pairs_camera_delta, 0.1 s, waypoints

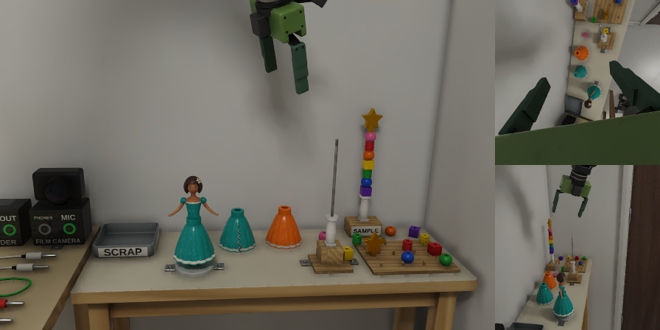R 71 -170 875, 18 77 61, 45 49 -75, 104. Base. Camera 465, 1 -96 -27

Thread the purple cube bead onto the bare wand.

position x=+25 y=-3 z=-2 rotation rx=-1.7 ry=-4.1 rz=-3.1 | base forward=+0 left=+0 turn_left=+0.0
